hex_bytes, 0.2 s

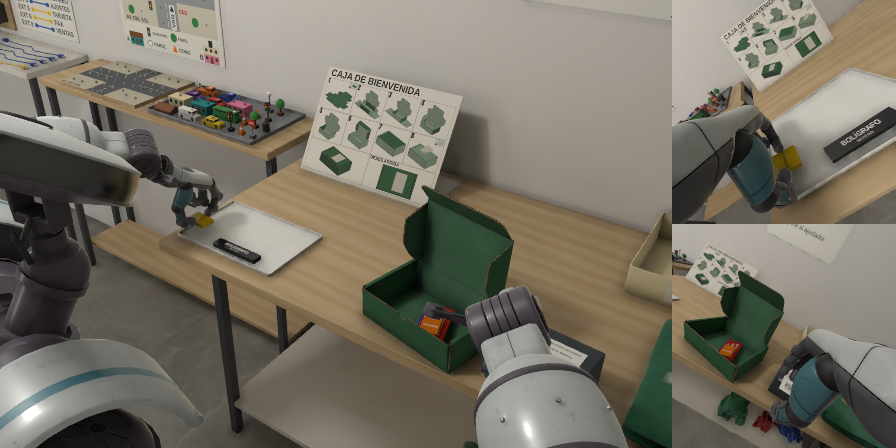R 248 732 806, 1 97 25, 53 -21 82, 49, tips 21 23 153, 29 93 155, 5 93 155. L -342 861 1427, 1 100 1, -62 2 -78, 17, tips 24 -32 134, 26 -82 135, 9 -55 79. Base. Camera 898, -1 52 85, 100 1 0

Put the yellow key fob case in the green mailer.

8008008008008008009698008008008008008008008008008497F968280680382CFD7800800800800800800800800800800800800
